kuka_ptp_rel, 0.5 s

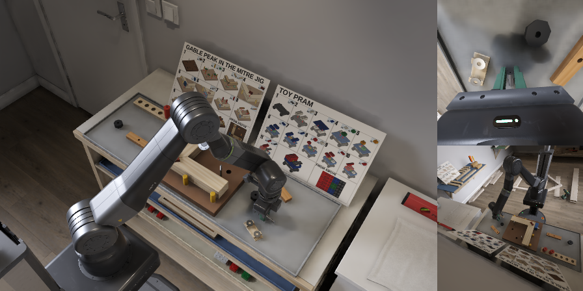R joints 28 55 80 0 44 -119, 508 -311 20, 0 0 -100, 100 2 0, 16. Torso joints 470. Base. Camera -173 -611 1226, 53 39 -75, 59 -80 0

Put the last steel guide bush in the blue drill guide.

PTP_REL {A1 -0.38, A2 -2.53, A3 0.49, A4 0.02, A5 2.10, A6 0.33}
GRIP(0.0)
